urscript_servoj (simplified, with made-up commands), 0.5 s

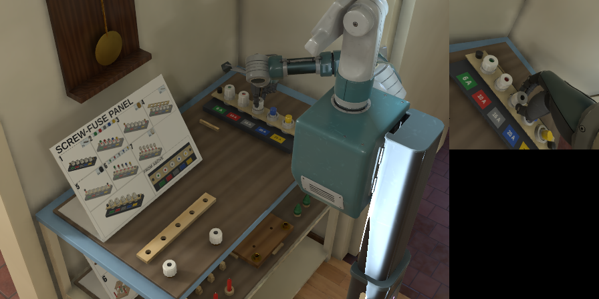R joints 45 58 -61 97 31 -92 106, 531 -374 102, 1 0 -100, 35 -94 0, 27, tips 16 27 124, 24 69 125, 6 68 124, -10 43 56, -22 42 51. Torso joints 758. Base. Camera -354 931 1309, 46 -58 -67, -79 -62 0
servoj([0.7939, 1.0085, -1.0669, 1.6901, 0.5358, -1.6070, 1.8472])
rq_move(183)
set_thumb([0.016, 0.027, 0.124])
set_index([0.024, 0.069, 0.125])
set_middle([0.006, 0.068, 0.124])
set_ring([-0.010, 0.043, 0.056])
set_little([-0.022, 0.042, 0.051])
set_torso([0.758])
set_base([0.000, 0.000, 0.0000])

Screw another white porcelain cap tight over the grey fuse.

servoj([0.8137, 0.8761, -1.0023, 1.5435, 0.5578, -1.8518, 2.0900])
rq_move(222)
set_thumb([0.018, 0.043, 0.119])
set_index([0.023, 0.060, 0.123])
set_middle([0.006, 0.060, 0.122])
set_base([0.000, 0.000, -0.0001])
